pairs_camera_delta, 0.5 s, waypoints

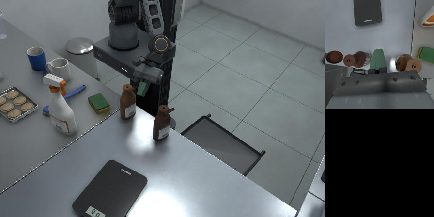R -80 -59 1013, -34 94 3, -90 -34 26, 0. Camera 867, 8 -71 -70

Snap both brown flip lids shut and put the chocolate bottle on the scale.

position x=-21 y=-17 z=+12 rotation rx=+0.0 ry=+0.0 rz=-0.1 grip=+1
